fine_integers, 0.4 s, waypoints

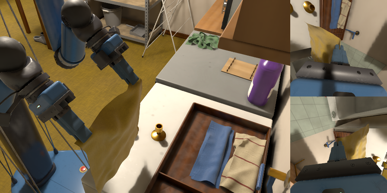R 517 -164 1193, 71 0 -71, -71 0 -71, 2. L 516 55 1194, 71 0 -71, 71 0 71, 2. Base. Camera 790 -402 1610, -34 66 -67, 89 46 0
51694,-16420,119265,-17607,17579,-7287,179,51621,5499,119413,17603,17570,7312,182,0,0,0

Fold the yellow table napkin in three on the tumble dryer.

51677,-16417,119258,-17611,17579,-7284,288,51608,5495,119409,17606,17572,7310,290,4,19,1
